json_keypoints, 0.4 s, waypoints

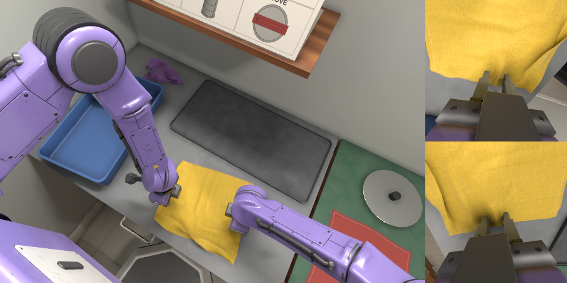R 386 -101 13, 0 0 -100, 97 25 0, 33. L 329 121 13, 0 0 -100, -97 -25 0, 32. Base. Camera 219 -79 798, 40 22 -89, 55 -84 4
{"right": {"points": [385.5, -101.2, 133.3, 360.0, -107.2, 13.2, 411.0, -94.3, 13.3]}, "left": {"points": [328.8, 120.6, 133.2, 303.6, 114.6, 13.2, 353.8, 127.4, 13.2]}, "base": [0.0, 0.0, 0.000]}

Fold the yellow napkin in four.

{"right": {"points": [384.4, -96.5, 131.1, 364.9, -101.9, 11.2, 403.4, -92.2, 11.1]}, "left": {"points": [328.5, 124.7, 131.1, 308.7, 120.2, 11.2, 347.4, 130.1, 11.1]}, "base": [0.2, 0.0, -0.001]}
